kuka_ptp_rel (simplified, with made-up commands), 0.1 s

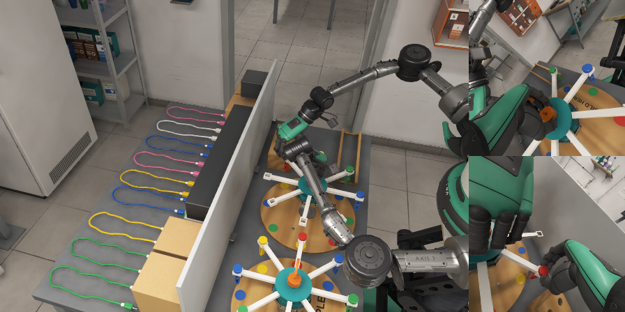R joints 111 53 -114 98 98 -39 4, 559 -159 145, 2 5 -100, 78 63 5, 16, tips 11 30 124, 23 61 125, 6 60 125, -10 43 56, -22 41 51. L joints 83 20 -74 80 107 -79 -55, 457 -54 159, 0 0 -100, 38 92 0, 24, tips 17 -25 124, 22 -65 126, 4 -64 125, -12 -59 122, -28 -62 109. Torso joints 289. Base. Camera 451 790 1023, 22 -70 -68, -96 -29 -1

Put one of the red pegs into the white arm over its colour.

R: PTP_REL {A1 0.08, A2 0.10, A3 0.20, A4 -0.12, A5 0.29, A6 -0.28, A7 -0.30}
R: GRIP(17.0)
L: GRIP(25.2)
L: SET_thumb({thumb_x 0.1, thumb_y 1.2, thumb_z 0.1})
L: SET_ring({ring_x 0.0, ring_y -1.5, ring_z 0.0})
L: SET_little({little_x 0.0, little_y -1.0, little_z 0.0})
